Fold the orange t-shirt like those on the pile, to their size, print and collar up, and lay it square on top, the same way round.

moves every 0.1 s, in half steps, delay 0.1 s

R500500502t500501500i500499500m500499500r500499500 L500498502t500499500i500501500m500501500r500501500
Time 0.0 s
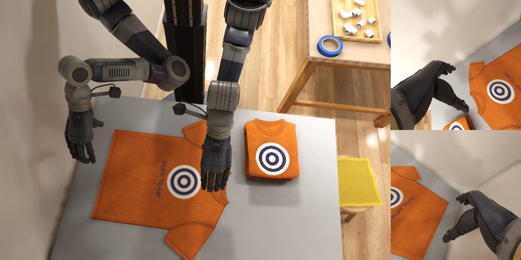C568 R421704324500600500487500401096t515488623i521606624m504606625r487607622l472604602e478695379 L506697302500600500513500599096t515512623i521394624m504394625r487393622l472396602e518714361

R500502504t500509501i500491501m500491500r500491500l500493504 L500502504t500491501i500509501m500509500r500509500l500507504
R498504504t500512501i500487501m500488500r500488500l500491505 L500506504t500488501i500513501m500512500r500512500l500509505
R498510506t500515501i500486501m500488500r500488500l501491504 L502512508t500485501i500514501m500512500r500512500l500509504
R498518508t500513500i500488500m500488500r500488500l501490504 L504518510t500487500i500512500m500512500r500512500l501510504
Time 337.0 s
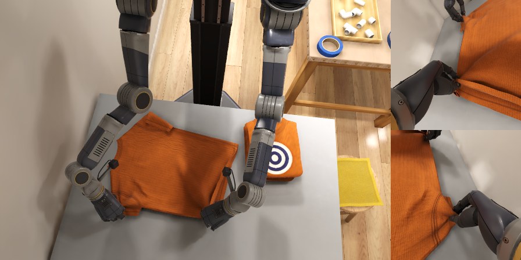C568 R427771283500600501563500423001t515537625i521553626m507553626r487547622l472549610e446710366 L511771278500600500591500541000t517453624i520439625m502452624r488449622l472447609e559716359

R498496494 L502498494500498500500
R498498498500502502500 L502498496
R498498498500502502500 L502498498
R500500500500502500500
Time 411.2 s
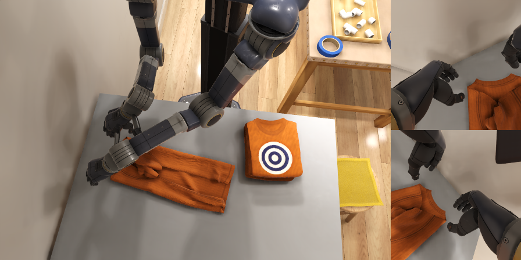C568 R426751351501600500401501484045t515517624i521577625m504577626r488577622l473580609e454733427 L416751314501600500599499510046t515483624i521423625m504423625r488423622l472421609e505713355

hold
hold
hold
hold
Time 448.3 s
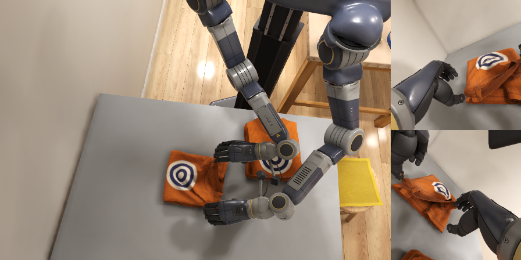C568 R524758326459591512409460495051t515514624i521580625m504580626r487581622l473583609e537717392 L514758283460591512591538517052t515486624i521419625m504420625r488419622l472417609e615716330

R496486504499496488500 L494486494492508490500
R494488506498496490500 L492486496492510490500
R494486506497496488500 L492486498492512490500
R492486506497496486500 L488484497490516490500
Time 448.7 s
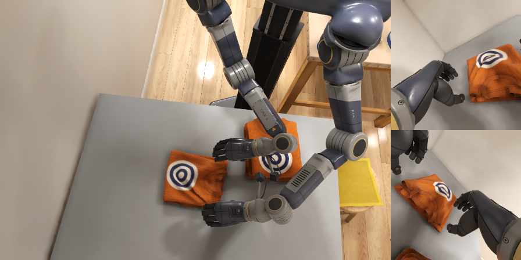C568 R524755326468594509405468492051t515514624i521580625m504580626r487581622l473583609e535720396 L513756281468594509595531508052t515486624i521419625m504420625r488419622l472417609e614711324

R490486506499496488500 L486484499490520490500
R486488505499496488500 L484486499490522490500e478464461
R486490505497496486500 L484486501489524487500e474464463
R486492505497496486500 L484490503491524488500e467470469
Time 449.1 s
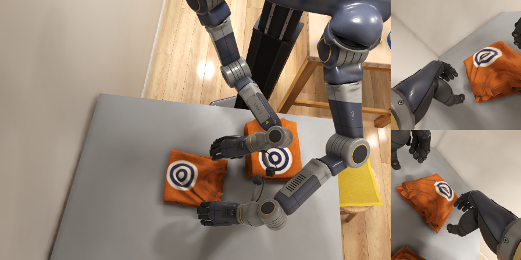C568 R521753327478597506403479490051t515514624i521580625m504580626r487581622l473583609e532723399 L510753280478597506597523490052t515486624i521419625m504420625r488419622l472417609e609704316

R488494505497496488500 L484492503492524490500
R486498505497496488500 L486496507492522490500
R486498503497496488500 L485498511492522490500
R486498503498496490500 L487498515492522490500
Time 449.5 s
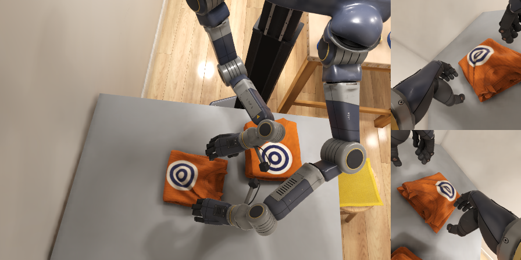C568 R519752327487599503402488487051t515514624i521580625m504580626r487581622l473583609e529725402 L507752281487599504595514471052t515486624i521419625m504420625r488419622l472417609e601699311

R486498503498496490500 L487498521494522490500
R484498505496496490500 L489498526494522490500
R486498503496496490500 L489498528494522490500
R488500503496496492500 L491498526496518492500
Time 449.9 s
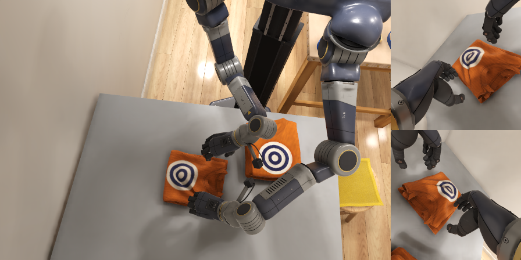C568 R516752327495600501401495484051t515514624i521580625m504580626r487581622l473583609e527727404 L505752286495600501589505455052t515486624i521419625m504420625r488419622l472417609e595695309

R488500503498498494500 L493498524498514494500
R490498502498498496500 L495498520498512496500
R494498502498498496500 L495500516498510496500
R496500504 L495500512500508496500
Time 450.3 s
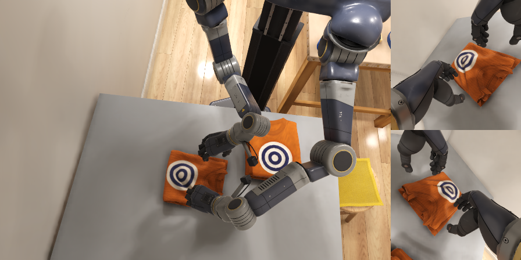C568 R514752327499600500402499482051t515514624i521580625m504580626r487581622l473583609e526727405 L504752290499600500584501446052t515486624i521419625m504420625r488419622l472417609e592694308

R496500504500500498500 L498498508500504498500
hold
hold
hold
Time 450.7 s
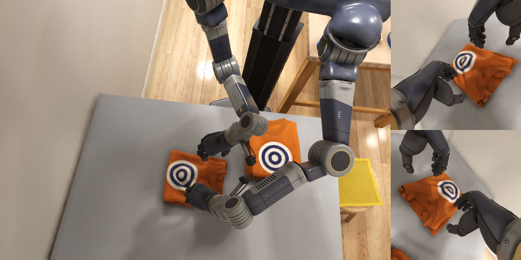C568 R514752327500600500402500482051t515514624i521580625m504580626r487581622l473583609e525728405 L504752290500600500583500445052t515486624i521419625m504420625r488419622l472417609e591694308

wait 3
R502498502
hold
R500500502
hold
Rt500504500i500496500m500496500r500496500l500496500 Lt500496500i500504500m500504500r500504500l500504500
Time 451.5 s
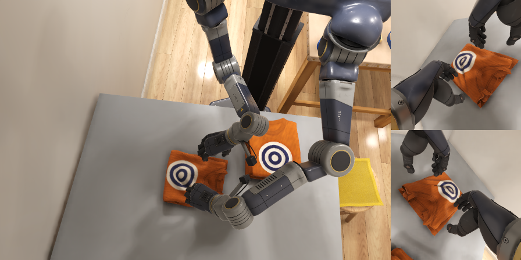C568 R514752327500600500402500482051t515514624i521580625m504580626r487581622l473583609e525728405 L504752290500600500583500445052t515486624i521419625m504420625r488419622l472417609e591694308

R500500502t501511499i500495500m500497499 Lt500493500i500503500m500501500
R502500500t500503500i500497500m500497500r500497500 L504500502t501480497i500510499m500505499
R506502500t500510499i500495500m500497500 L508502502t500495500i500503500m500502500
R508506500t499497500i500500501m500499500 L510506502t500505500i501500500
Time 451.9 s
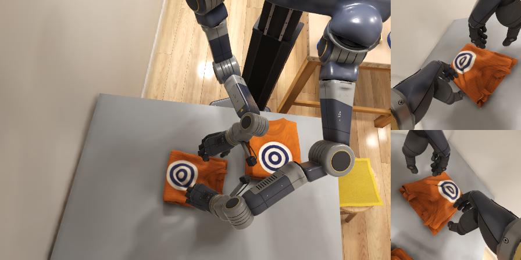C568 R515753327500600500402500482040t515521624i521575625m504576625r487577622l473579609e526727405 L504753290500600500583500445032t515473623i521427625m504424625r488423622l472421609e592694308

R510508498500498500500i500501500 L512508501500502500500e506498500
R512510499 L514510499i500498500
R514514499 L518510499
R514516497 L520514501
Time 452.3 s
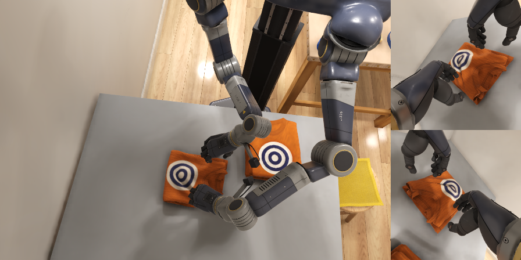C568 R517755326500600500402500481043t514518624i521576625m504576625r487577622l473579609e526727405 L508755290500600500583500444044t515483624i521424625m504424625r488423622l472421609e594695309

R514518497500498500500 L518516499500502500500
R512518499 L516516501
R510518500 L514516501
R508518500498498500500 L512518501
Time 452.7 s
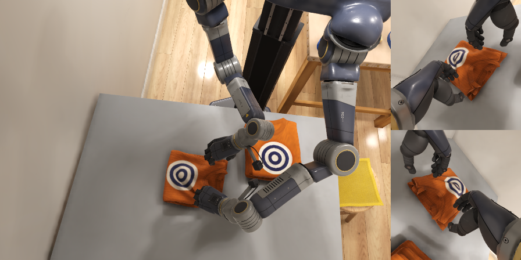C568 R520760325500600501402500481043t514518624i521576625m504576625r487577622l473579609e527727405 L511759289500600500582501443044t515483624i521424625m504424625r488423622l472421609e596697310

R508518498 L512520501498502500500
R508520500 L510520502
R506520500 L508520502
R506522500500498500500 L508520500
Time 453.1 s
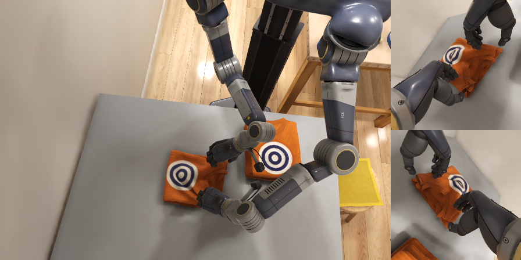C568 R522764325500600500402500480043t514518624i521576625m504576625r487577622l473579609e527727405 L514764289499600500582500443044t515483624i521424625m504424625r488423622l472421609e597699311

R504520500 L508520502
R502518502 L506518502500502500500
R502514502 L504514502
R502510502 L502510502
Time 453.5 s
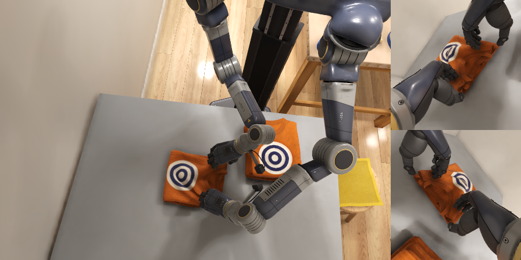C568 R523769324500600500402500479043t514518624i521576625m504576625r487577622l473579609e526727405 L515768289499600500582500442044t515483624i521424625m504424625r488423622l472421609e597701312

R500506502e506498502 L500506502
R500504502 L500504502
hold
hold
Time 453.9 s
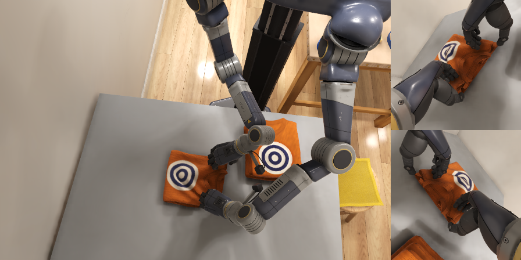C568 R523770324500600500402500479043t514518624i521576625m504576625r487577622l473579609e527727406 L515769288499600500581500442044t515483624i521424625m504424625r488423622l472421609e596701313

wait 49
R498500502
R498502502 L500502504
R500504504 L500504504
R500504504 L500506502
R500502502500498500500 L498504502
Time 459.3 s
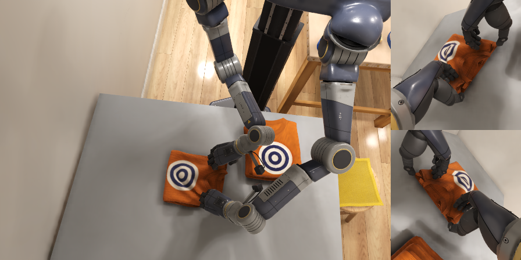C568 R523770324500600500402500479043t514518624i521576625m504576625r487577622l473579609e527727406 L516770289499600500581500442044t515483624i521424625m504424625r488423622l472421609e596701313

R500502502 L498502502
R500504502 L500502502
L500502504m500499500
R498504502 L500502502
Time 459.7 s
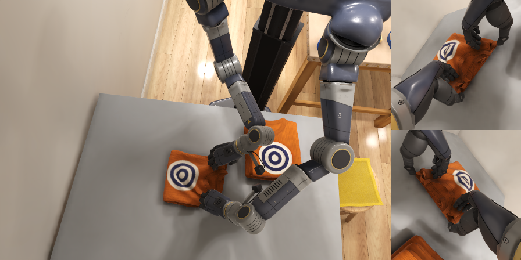C568 R523771324500600500402500478043t514518624i521576625m504576625r487577622l473579609e527727406 L515771289499600500581500442044t515483624i521424625m504424625r488423622l472421609e596702313

R498506502 L500504502
hold
R500502502 Lm501499501
R500502502 L500504502
